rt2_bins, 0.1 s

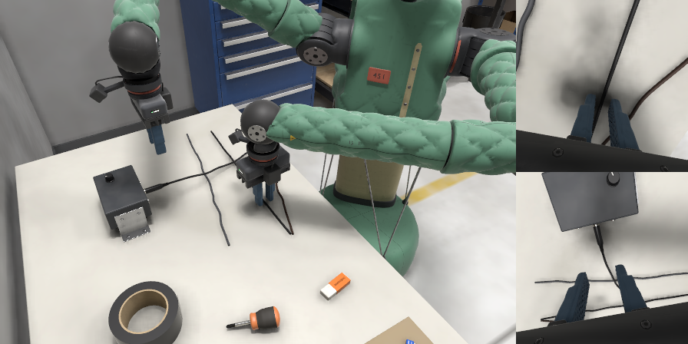R 712 -489 165, 0 0 -100, -71 -71 0, 35. L 667 -266 17, -1 0 -100, -75 66 1, 19. Camera 1286 -86 640, -73 -23 -65, -28 96 -2

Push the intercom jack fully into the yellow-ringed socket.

0 128 128 128 128 128 128 173 128 128 128 128 128 128 195
